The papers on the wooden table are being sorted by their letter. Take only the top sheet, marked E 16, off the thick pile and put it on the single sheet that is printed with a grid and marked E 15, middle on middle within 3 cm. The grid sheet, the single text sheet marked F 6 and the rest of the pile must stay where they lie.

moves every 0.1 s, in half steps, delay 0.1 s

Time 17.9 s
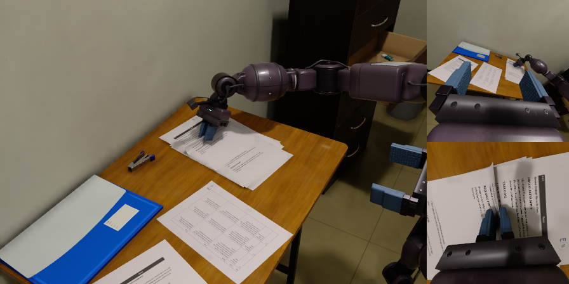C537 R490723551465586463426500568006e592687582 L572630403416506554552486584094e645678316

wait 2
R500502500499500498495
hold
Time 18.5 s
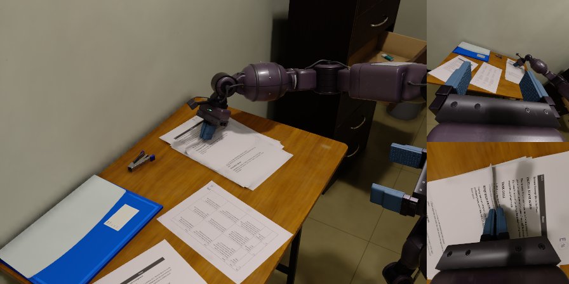C537 R490723551466586463426500568002e592687582 L572630403416506554552486584094e645678316

hold
hold
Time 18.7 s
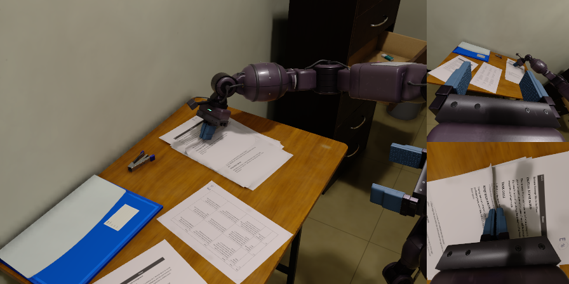C537 R490723551466586463426500568002e592687582 L572630403416506554552486584094e645678316

hold
R500494500
R500482500
R500462500
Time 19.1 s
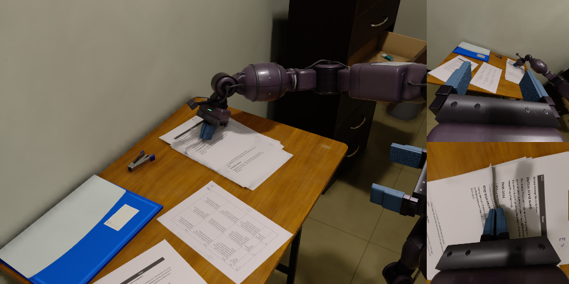C537 R490723551466586463426500568002e592687582 L572630403416506554552486584094e645678316

R500446500
R500434500
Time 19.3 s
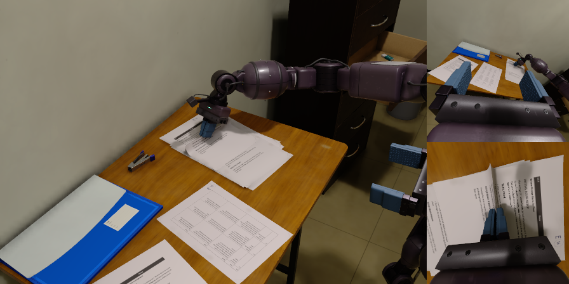C537 R490719551466586463426500568002e592686583 L572630403416506554552486584094e645678316

R500430500
R499428498
